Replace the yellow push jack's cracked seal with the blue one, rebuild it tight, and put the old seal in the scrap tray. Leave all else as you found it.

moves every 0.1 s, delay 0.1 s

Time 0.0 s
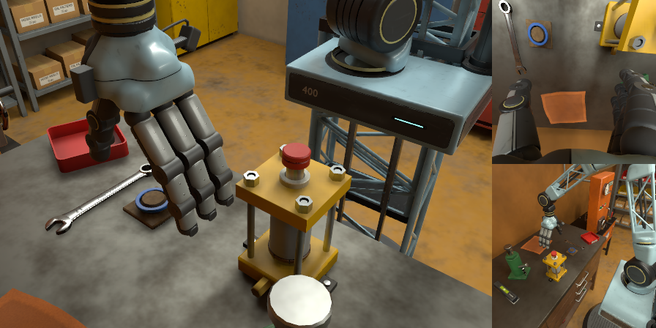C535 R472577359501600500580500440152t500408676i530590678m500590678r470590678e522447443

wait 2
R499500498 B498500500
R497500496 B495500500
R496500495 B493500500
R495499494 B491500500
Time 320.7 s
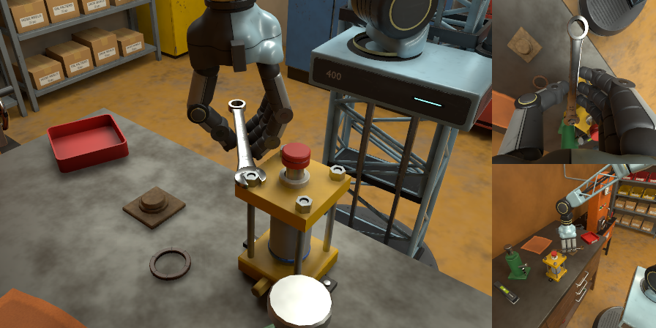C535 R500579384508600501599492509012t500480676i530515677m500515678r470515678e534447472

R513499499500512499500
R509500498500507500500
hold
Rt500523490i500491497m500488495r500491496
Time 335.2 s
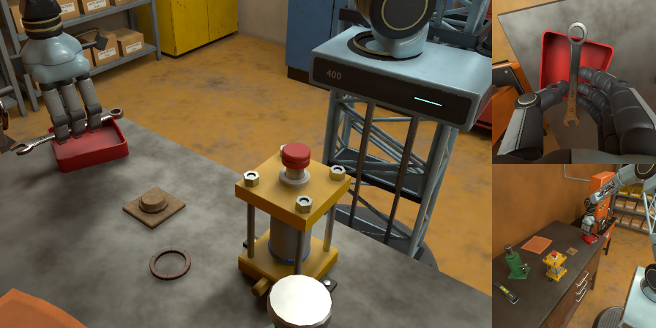C535 R419606434504600500562497422012t500480676i530515678m500515678r470514678e496467482

R510485498500498500500
R525482494499495500500
R539486490499493500500
R550488487499493499500
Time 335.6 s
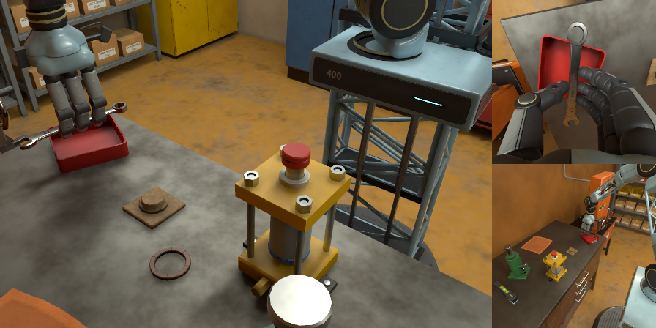C535 R424602433504600499565497424012t500480676i530515678m500515678r470514678e500463483

R555487485500493499500
R557486486500493499500
R558486485499494499500
R557487486499494499500
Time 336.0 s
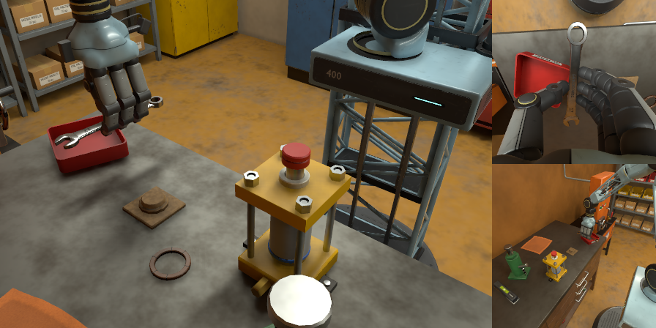C535 R445597428505600499572496431012t500480676i530515678m500515678r470514678e514454482

R557487486499494499500
R557487485499494499500
R557487485499494499500
R557487485500494499500
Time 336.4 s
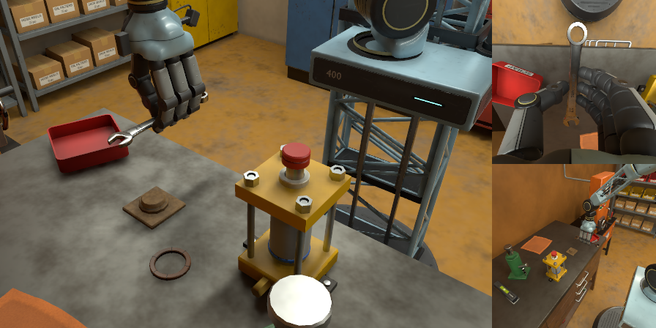C535 R469591422505600498578495437012t500480676i530515678m500515678r470514678e531446482

R557487485500494499500
R557486485499494499500
R557486485499494498500
R557487485499493498500
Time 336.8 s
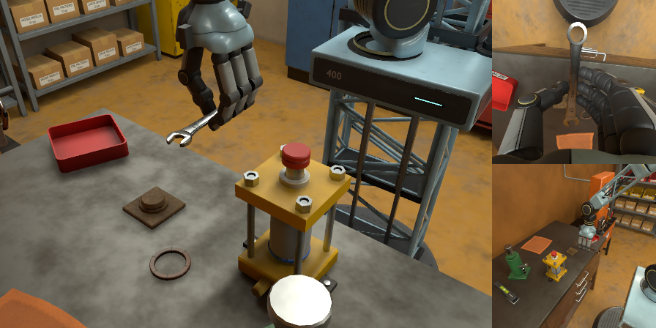C535 R492586416505600498583495444012t500480676i530515678m500515678r470514678e549441482

R556487485499493498500
R553488486499493499500
R548488487499493499500t500523490m500485494
R537491490499494498500
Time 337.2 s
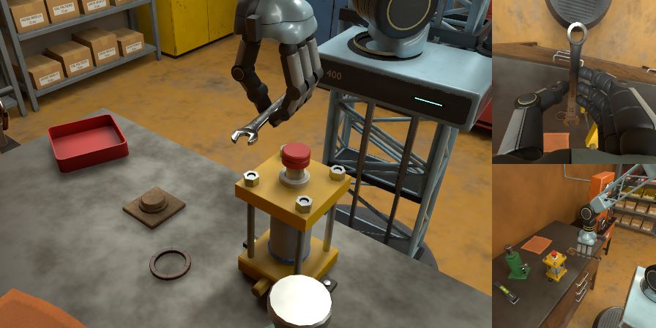C535 R515581411506600498588494452012t500480676i530515678m500515678r470514678e566438483

R525493492500495498500
R511497493
R502498492
R498499494
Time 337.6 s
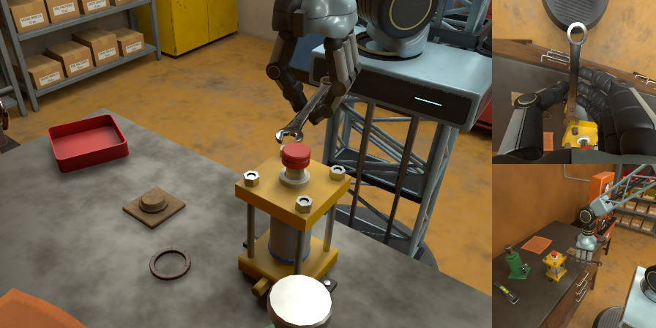C535 R526579407507600498591493458012t500480676i530515678m500514678r470514678e573438484

R498499496
R499500498
R499500499499500500500
hold
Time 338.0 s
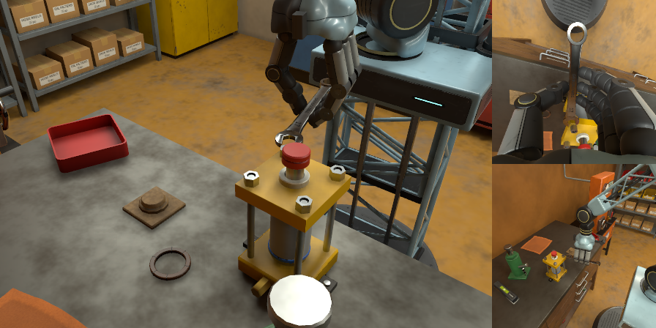C535 R526578406508600498591492458012t500480676i530515678m500514678r470514678e571438483

hold
hold
hold
hold
R499499496500499500500
